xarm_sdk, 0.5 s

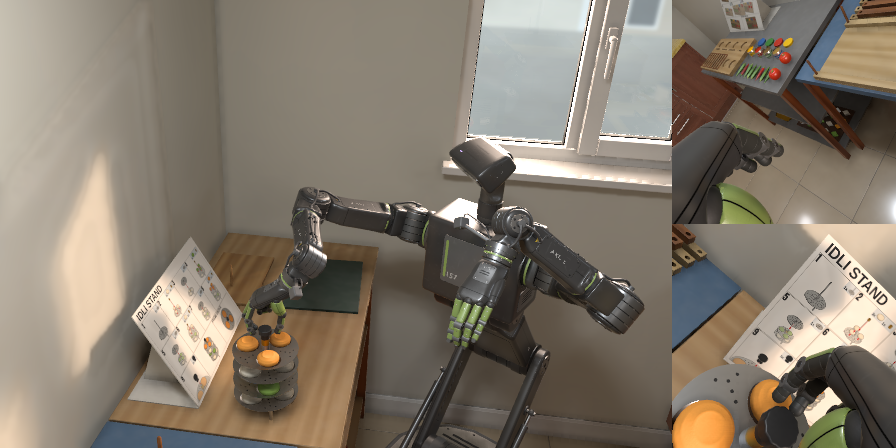R 587 -286 222, 0 0 -100, 56 -83 0, 43, tips 12 19 124, 24 78 125, 3 76 125, -10 42 58, -21 40 52. L 503 203 422, 0 0 -100, -100 0 0, 96, tips 15 12 123, 21 -106 124, 4 -106 125, -13 -107 122, -28 -104 102. Base. Camera 1535 669 1194, -70 -55 -45, -63 78 3
right.set_servo_cartesian([586.7, -286.5, 221.9, 180.0, 0.3, 34.2])
right.set_gripper_position(377)
right.move_thumb(11.8, 19.4, 123.9)
right.move_index(24.1, 77.8, 125.4)
right.move_middle(3.0, 76.1, 124.9)
right.move_ring(-10.3, 41.5, 57.5)
right.move_little(-21.5, 40.5, 52.4)
left.set_servo_cartesian([502.6, 202.8, 422.0, 179.8, 0.0, -89.9])
left.set_gripper_position(850)
left.move_thumb(15.1, 12.0, 123.1)
left.move_index(21.1, -105.7, 124.2)
left.move_middle(4.0, -106.2, 125.3)
left.move_ring(-12.5, -106.9, 121.5)
left.move_little(-28.1, -104.4, 102.2)
base.move(0.0, 0.0, 0.0)

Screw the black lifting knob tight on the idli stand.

right.set_servo_cartesian([585.7, -286.8, 231.9, 180.0, 0.3, 34.2])
right.set_gripper_position(517)
right.move_thumb(14.6, 9.6, 123.8)
right.move_index(24.1, 82.8, 125.3)
right.move_middle(5.8, 83.1, 124.8)
right.move_ring(-10.3, 41.1, 63.3)
right.move_little(-21.0, 39.0, 59.2)
left.set_servo_cartesian([501.9, 203.0, 422.5, 179.8, 0.0, -89.9])
base.move(0.1, 0.0, 0.0)
